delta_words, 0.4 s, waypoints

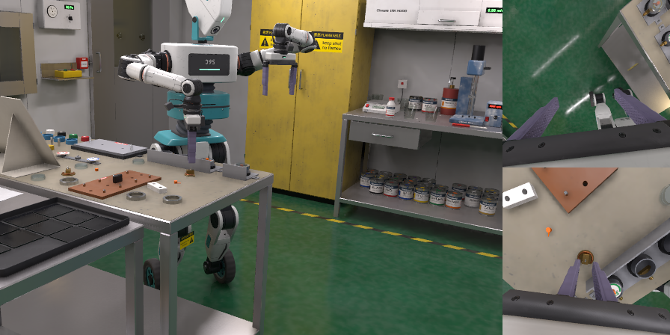R -197 450 1802, 0 100 1, -22 -1 98, 28. L 130 239 2217, 0 100 0, -86 0 -51, 128. Base. Camera 512, 1 25 97, 100 -5 0

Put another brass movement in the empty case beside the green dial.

R left 1 down 37 near 2 tipnear 1 cw 1 L right 0 B500500500
